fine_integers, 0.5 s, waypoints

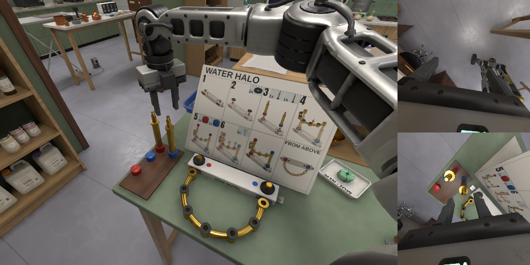R 552 -117 1058, 0 0 -100, 16 -99 0, 44. L 342 455 1150, 0 0 -100, 0 -100 0, 110. Base. Head -23 41. Camera 117 -33 1345, 69 -29 -66, -39 -92 0
55153,-11720,105765,31304,2526,-16,4440,34198,45482,114992,-31407,-26,-18,11000,0,0,0,-3996,7218

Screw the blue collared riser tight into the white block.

55130,-11752,98217,31308,2602,40,4440,34197,45470,114996,-31413,-28,-17,11000,1,0,2,-3975,7216
